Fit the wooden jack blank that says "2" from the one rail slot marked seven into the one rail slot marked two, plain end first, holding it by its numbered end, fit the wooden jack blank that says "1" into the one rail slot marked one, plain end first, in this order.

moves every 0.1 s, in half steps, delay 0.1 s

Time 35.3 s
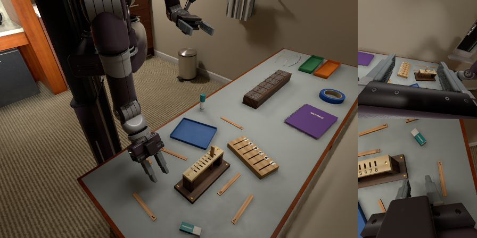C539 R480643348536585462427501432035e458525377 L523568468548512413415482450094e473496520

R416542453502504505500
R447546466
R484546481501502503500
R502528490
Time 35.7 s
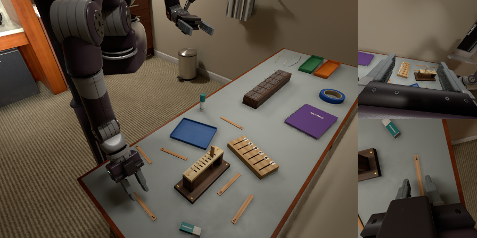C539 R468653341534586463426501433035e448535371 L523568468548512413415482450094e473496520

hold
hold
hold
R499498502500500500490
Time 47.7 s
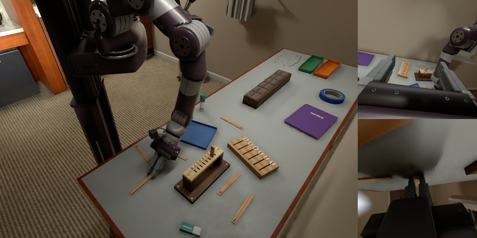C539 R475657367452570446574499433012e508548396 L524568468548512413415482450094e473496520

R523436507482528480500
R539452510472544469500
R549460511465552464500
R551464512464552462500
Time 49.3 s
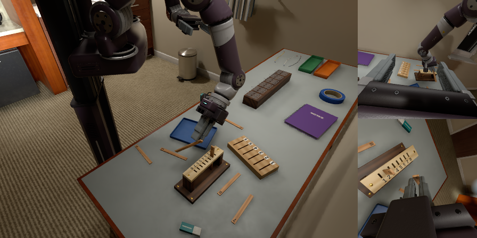C539 R517624377450570450424437488012e514523414 L523568468549512413415482450094e473496520

R549466511463550463500
R549466511463552463500
R551468512465552464500
R549468511465552464500
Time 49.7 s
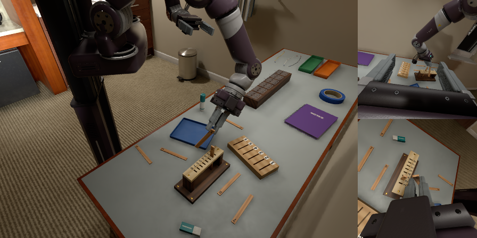C539 R527618379449571451414459529012e515522416 L523568468549512413415482450094e473496520

R549468511463552463500
R544472509464548466500
R520488498475534477500
R495502485486520486500
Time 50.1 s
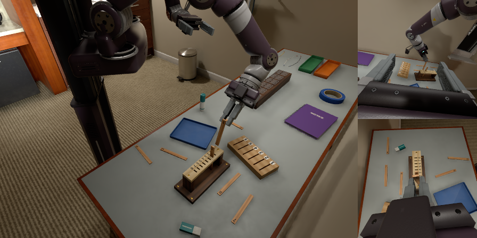C539 R538612380449571452427494568012e518524417 L524568468549512413415482450094e473496520

R488504487494508493500
R493500495
hold
hold
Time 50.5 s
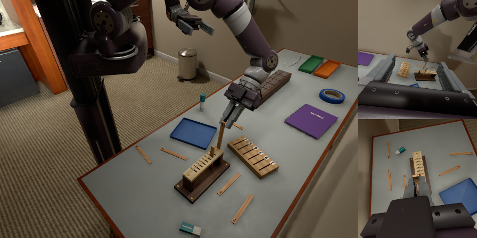C539 R536613378449571452429498571012e517524416 L523568468548512413415482450094e473496520

R493506497498500499500
R483512493499500497500
R480514492
R482512491499500497500
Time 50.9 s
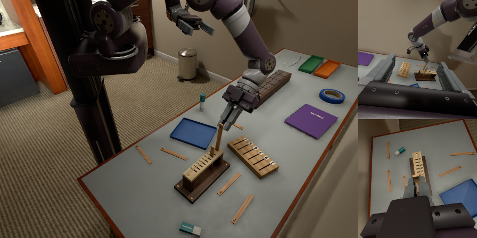C539 R535615377450571451429499571012e517524416 L524568468548512413415482450094e473496520

R489506495
R496500500
hold
hold
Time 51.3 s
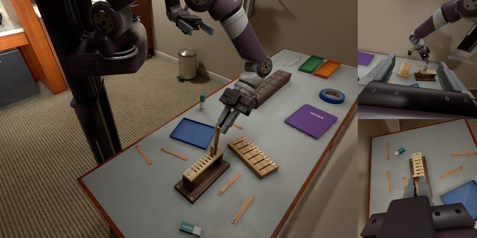C539 R533616376450572451430500571012e516524415 L524568468548512413415482450094e473496520

hold
R496500498
R496502498
R496504498
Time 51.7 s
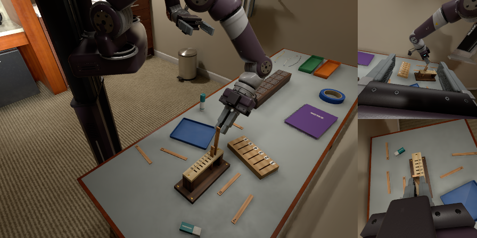C539 R533617376450571451430499571012e516525415 L523568468548512413415482450094e473496520

R496504500
R497504501
R497506501
R497508501
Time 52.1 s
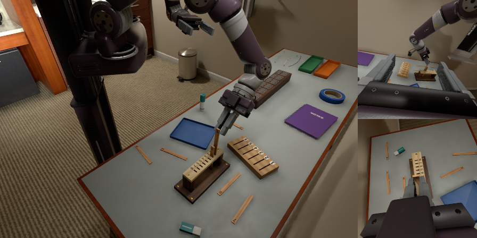C539 R533618376450571451430500571012e516526415 L523568468548512413415482450094e473496520

R497510501
R497510501
R499508502501500498500
R497504501
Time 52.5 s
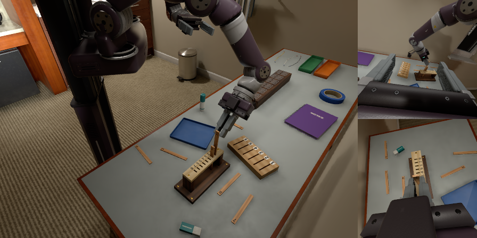C539 R532620376450571451430499571012e517527415 L524568468548512413415482450094e473496520

R497500501
hold
hold
R497510501
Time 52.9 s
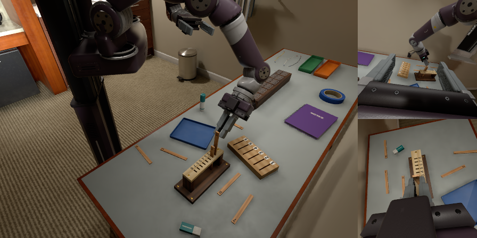C539 R532621376450572451430500571012e517528415 L523568468548512413415482450094e473496520

R497524501
R497530501
R497532501
R497532501
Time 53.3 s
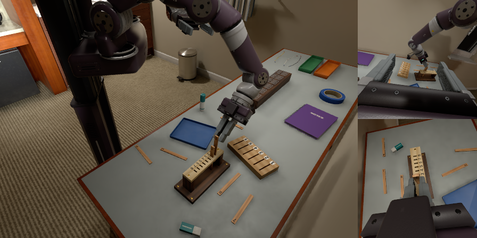C539 R532626376450572451430500571012e518532414 L524568468549512413415482450094e473496520

R497528501
R499524502
R497520501
R497514501
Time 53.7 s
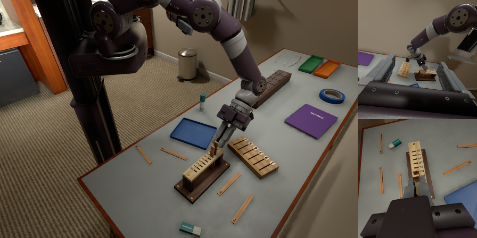C539 R532633376450572451430500571012e519537414 L523568468549512413415482450094e473496520

R497510501
R499504502
hold
hold
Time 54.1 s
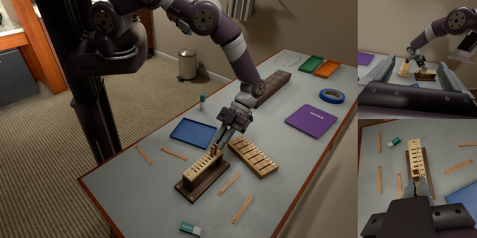C539 R532635376450572451430500571012e519540414 L523568468548512413415482450094e473496520

R497500501500500500518
hold
hold
hold
